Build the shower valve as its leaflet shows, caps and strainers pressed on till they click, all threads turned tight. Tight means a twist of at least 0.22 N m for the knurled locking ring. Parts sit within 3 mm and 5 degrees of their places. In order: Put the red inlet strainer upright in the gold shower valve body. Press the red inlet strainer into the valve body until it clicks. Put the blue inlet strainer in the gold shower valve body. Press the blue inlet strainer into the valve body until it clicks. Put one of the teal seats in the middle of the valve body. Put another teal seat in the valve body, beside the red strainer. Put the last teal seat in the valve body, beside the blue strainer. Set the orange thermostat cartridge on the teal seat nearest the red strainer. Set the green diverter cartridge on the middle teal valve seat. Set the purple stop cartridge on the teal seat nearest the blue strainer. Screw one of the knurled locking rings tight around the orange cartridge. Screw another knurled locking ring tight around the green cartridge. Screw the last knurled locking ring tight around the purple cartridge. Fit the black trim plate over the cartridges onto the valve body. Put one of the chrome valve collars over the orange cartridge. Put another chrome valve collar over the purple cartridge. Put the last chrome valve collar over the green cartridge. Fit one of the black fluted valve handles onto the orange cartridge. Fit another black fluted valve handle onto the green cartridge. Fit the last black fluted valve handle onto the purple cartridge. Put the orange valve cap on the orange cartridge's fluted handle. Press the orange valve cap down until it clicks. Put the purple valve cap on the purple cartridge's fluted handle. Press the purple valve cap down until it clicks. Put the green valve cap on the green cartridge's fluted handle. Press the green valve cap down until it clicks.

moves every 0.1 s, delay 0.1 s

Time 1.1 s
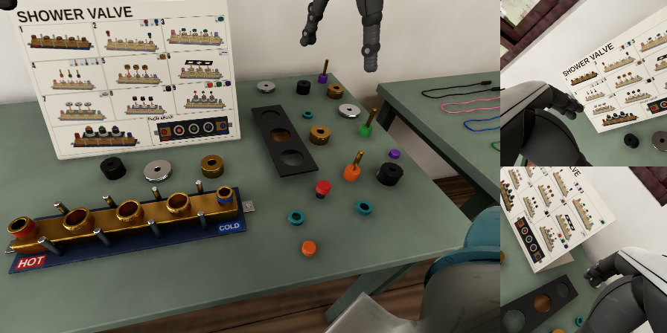C547 R534533343500600500442500581096t515488623i521606624m504606625e607527315 L450508314500600500558500418096t515512623i521394624m504394625e423486239 E464547

hold
R500498500 L500498500
R501494499e500496500 L501494499e499500503
R501489499e500491500 L501488498e500498505
R501484499e500486499 L501484498e501494504
R500480499e500482498 L501481499e503490503
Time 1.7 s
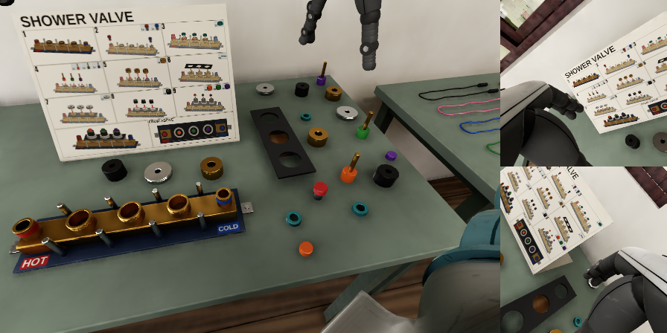C547 R533532344500600500442500582096t515488623i521606624m504606625e606528317 L449507315500600500558500418096t515512623i521394624m504394625e422489241 E464547

R500476499501500500500e500478498 L500476500e506486502
R500472500e498477500 L500472500501500501500e508484502
R500474500e497478500 L500474500e508484501
R500480500e499481499 L500479500500500500500e506485500
R500481500e500482498 L500482500e505485500
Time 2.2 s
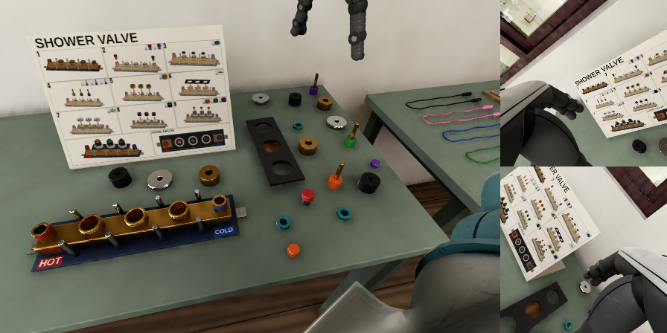C547 R530531349500600501442499582096t515488623i521606624m504606625e601527321 L446505319499600500558501419096t515512623i521394624m504394625e423493247 E464547

R500479500e499480498 L501480500e506484499
R500480500e499481499 L500480500e506484499
R500481500e500482498 L500481500e505485499
R500482500e500482498 L500482500e504485499
R500482500e500482498 L500482500e504484499
